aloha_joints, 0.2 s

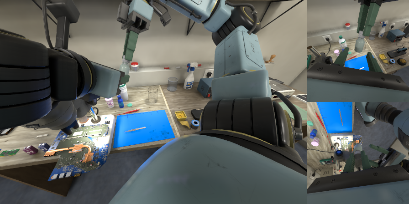R joints 150 70 -118 107 -41 93 161, 331 -288 394, 2 47 -88, -89 41 20, 20. L joints 133 3 -101 118 -135 38 -95, 314 -218 362, 44 -80 -41, -90 -38 -23, 55. Torso joints 201. Camera 72 -69 483, 46 -62 -64, -80 -59 0
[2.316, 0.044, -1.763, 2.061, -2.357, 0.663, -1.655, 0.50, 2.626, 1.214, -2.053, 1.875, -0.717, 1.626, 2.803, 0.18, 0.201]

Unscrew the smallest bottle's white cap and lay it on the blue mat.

[2.287, 0.015, -1.770, 2.037, -2.384, 0.673, -1.650, 0.50, 2.624, 1.215, -2.054, 1.872, -0.718, 1.626, 2.799, 0.00, 0.201]
